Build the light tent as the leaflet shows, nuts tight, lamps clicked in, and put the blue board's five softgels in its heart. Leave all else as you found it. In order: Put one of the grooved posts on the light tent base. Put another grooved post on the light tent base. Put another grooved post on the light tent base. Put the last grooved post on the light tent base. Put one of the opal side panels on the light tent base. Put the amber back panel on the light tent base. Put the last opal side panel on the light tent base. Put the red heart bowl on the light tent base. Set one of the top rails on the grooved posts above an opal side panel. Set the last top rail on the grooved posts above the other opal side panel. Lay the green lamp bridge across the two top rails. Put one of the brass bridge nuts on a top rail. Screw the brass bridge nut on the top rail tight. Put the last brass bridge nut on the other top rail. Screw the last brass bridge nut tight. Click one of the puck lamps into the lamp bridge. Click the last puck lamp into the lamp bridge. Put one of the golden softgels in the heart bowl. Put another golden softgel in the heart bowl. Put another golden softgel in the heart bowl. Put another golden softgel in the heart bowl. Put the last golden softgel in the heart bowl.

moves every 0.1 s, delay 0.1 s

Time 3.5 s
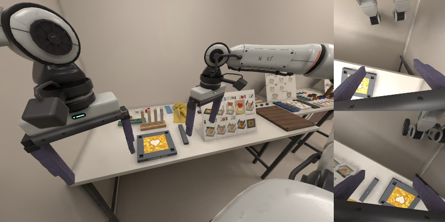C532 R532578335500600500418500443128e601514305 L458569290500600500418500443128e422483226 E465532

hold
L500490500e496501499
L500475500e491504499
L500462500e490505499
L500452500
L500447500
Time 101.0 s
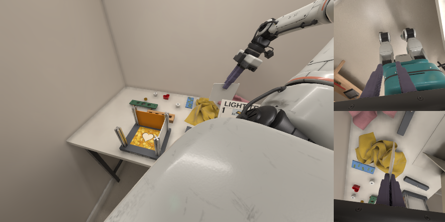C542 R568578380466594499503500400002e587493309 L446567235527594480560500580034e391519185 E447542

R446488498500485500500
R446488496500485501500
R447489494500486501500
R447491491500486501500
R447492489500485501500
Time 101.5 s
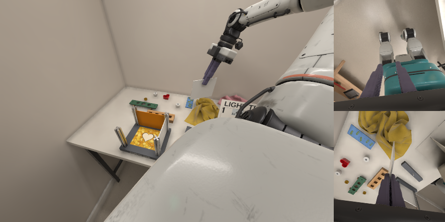C542 R538572377469594489531500405002e578489314 L446567235527594480560500580034e391519185 E447542

R448492487500485501500
R448493485500485501500
R449494483500484501500
R449495481500484501500
R450496480500485501500
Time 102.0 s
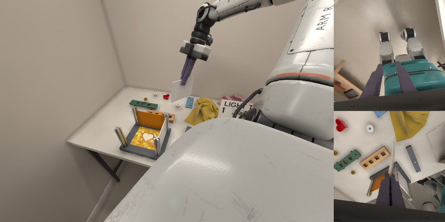C542 R510568368473594480558499419002e567487320 L446567235527594480560500580034e391519185 E447542

R450497478500485501500e481503514
R451498477500484501500e482506516
R452498476500484501500e478507516
R452498476500485501500e474507515
R452498476500485501500e471508515
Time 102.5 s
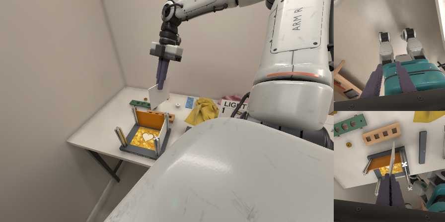C542 R482567355481594473580499440002e554489328 L446567235527594480560500580034e391519185 E447542

R452498476500485501500e467508514
R452499476499485501500e465511514
R452500476499485501500e462514514
R454502477500485501500e461516512
R462506481500488501500e467516508
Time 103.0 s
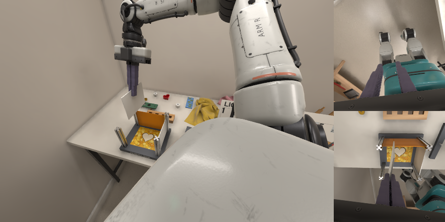C542 R456568342490594468594499466002e532496335 L446568235527594480560500580034e391519185 E447542

R473509487500492501500
R486507494500496501500
R496502498
hold
hold
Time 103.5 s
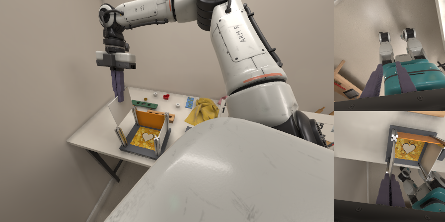C542 R449570338491594467596500474002e525498336 L446567235527594480560500580034e391519185 E447542

hold
hold
R500500501
hold
R500500501
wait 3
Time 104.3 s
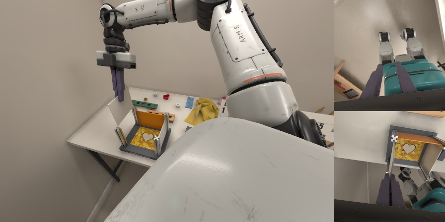C542 R449570339491594467596500474002e525498336 L446567235528594480560500580034e391519185 E447542

R500503500
R500505500
R500506501
R500506501
R500506500
R500505500
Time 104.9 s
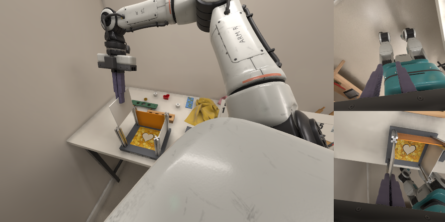C542 R449573339491594467596500474002e525499337 L446567235528594480560500580034e391519185 E447542

R500503500
hold
R500500500500500501500
hold
R500499500
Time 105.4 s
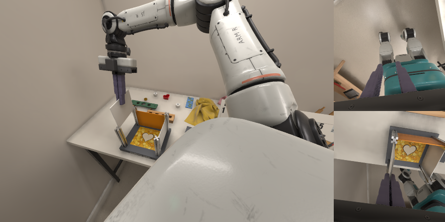C542 R449574339491594467596500474002e525499337 L446567235528594480560500580034e391519185 E447542

hold
hold
R500511500
R500522500
R500527500
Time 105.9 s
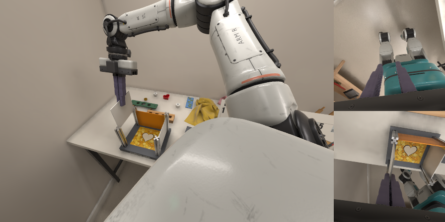C542 R449579339491594467596500474002e525501338 L446567235528594480560500580034e391519185 E447542

R500528500
R500528500500500500500
R500528500
R500527500e497513506
R500527500
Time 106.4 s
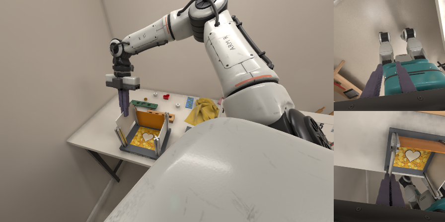C542 R449594339491594467596500474002e523507340 L446567235528594480560500580034e391519185 E447542

R500526500
R500524500
R500517500
R500511500
R500505500
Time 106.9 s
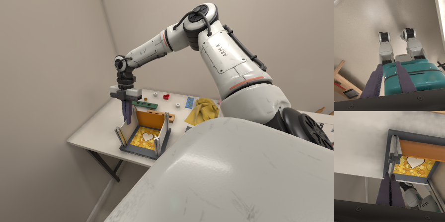C542 R449606339491594467596500474002e521511342 L446567235527594480560500580034e391519185 E447542

hold
hold
R500500501500500500515
hold
R500500500
hold
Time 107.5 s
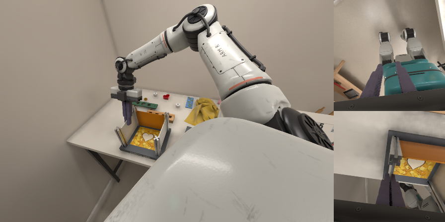C542 R449606339491594467596500474002e521511342 L446567235528594480560500580034e391519185 E447542

hold
hold
hold
hold
R500488500
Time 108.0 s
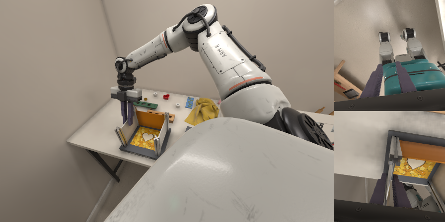C542 R449606339491594467596500474017e521511342 L446567235528594480560500580034e391519185 E447542

R501477500
R503471499500501500500
R507471499500504500500
R520470499500512500500e534485498
R535470499500519499500e554486497
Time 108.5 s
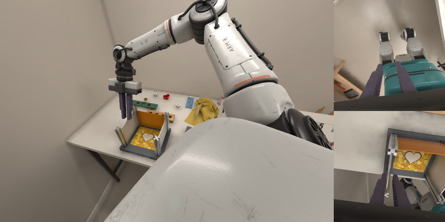C542 R451593339489594468595501469017e530504340 L446567235528594480560500580034e391519185 E447542

R543471498499523500500e563488492
R544473497499524500500e565493488
R544474497500524499500e564501486
R544477498500524499500e562513486
R538485498499521499500e552523489
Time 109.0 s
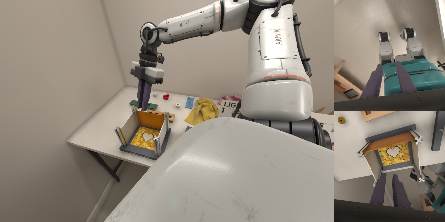C542 R474577337475594476572501431017e567504334 L446567235528594480560500580034e391519185 E447542

R530494498499516499500
R517500499499509498500
R506501500
hold
hold
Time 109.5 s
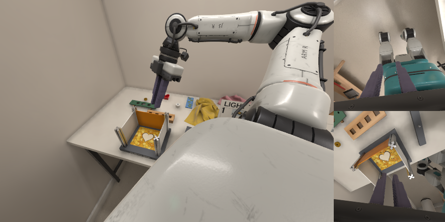C542 R485575337471594480557500418017e577510331 L446567235528594480560500580034e391519185 E447542

hold
R500495500e500496500 L500495500e500495500
R500487500e501488500 L500488500e500488500
R500481500e501481500 L500482500e500482500
R500481500e500480500 L500481500e500480500
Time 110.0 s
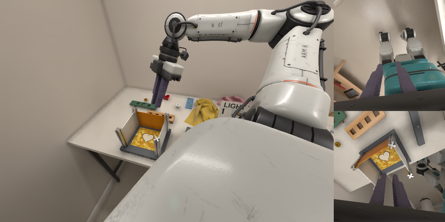C542 R485574337472594480557500418017e577509331 L446567235528594480560500580034e391518185 E447542

R500486500e500484500 L500485500e500484500
R500493500 L500493500
hold
hold
hold
